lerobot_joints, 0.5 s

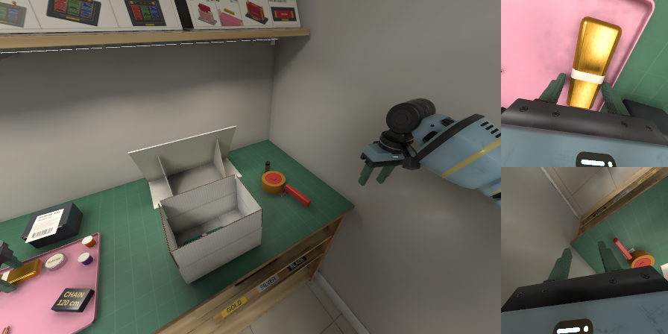R joints 85 53 -58 83 76 -104 21, 530 -399 245, 3 0 -100, -8 100 0, 50. L joints 77 67 -93 43 104 -64 -87, 405 696 23, 1 -1 -100, 87 50 0, 68. Torso joints 491. Base. Camera 135 -5 626, 78 -4 -62, -6 -100 0
{"right_j1.pos": 85.4, "right_j2.pos": 52.8, "right_j3.pos": -57.8, "right_j4.pos": 83.5, "right_j5.pos": 75.6, "right_j6.pos": -103.9, "right_j7.pos": 21.0, "right_grip.pos": 45, "left_j1.pos": 77.3, "left_j2.pos": 66.9, "left_j3.pos": -92.7, "left_j4.pos": 43.1, "left_j5.pos": 104.2, "left_j6.pos": -63.6, "left_j7.pos": -87.2, "left_grip.pos": 62, "t1.pos": 490.7, "forward.pos": 0.0, "left.pos": 0.0, "turn_left.pos": 0.0}

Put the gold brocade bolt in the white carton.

{"right_j1.pos": 85.4, "right_j2.pos": 52.8, "right_j3.pos": -57.8, "right_j4.pos": 83.5, "right_j5.pos": 75.6, "right_j6.pos": -103.9, "right_j7.pos": 21.0, "right_grip.pos": 45, "left_j1.pos": 76.6, "left_j2.pos": 66.1, "left_j3.pos": -92.5, "left_j4.pos": 41.9, "left_j5.pos": 104.6, "left_j6.pos": -63.2, "left_j7.pos": -87.7, "left_grip.pos": 26, "t1.pos": 490.8, "forward.pos": 0.0, "left.pos": 0.1, "turn_left.pos": 0.0}
